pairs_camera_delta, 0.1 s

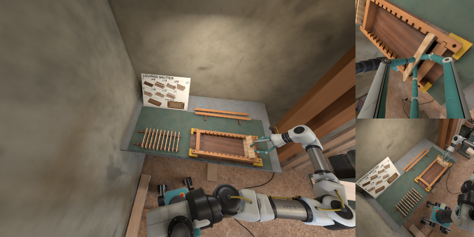R 533 201 912, -51 40 76, 85 36 38, 17, tips 0 -4 198, 17 11 199, -17 11 199. Base. Camera 997, -1 -51 -86

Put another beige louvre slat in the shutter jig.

position x=-4 y=+1 z=+5 rotation rx=-0.3 ry=-0.1 rz=-1.0 grip=-15 thumb thumb_x=+0 thumb_y=+10 thumb_z=-4 index index_x=-2 index_y=-7 index_z=-2 middle middle_x=+3 middle_y=-8 middle_z=-2 | base forward=+0 left=+0 turn_left=+0.0
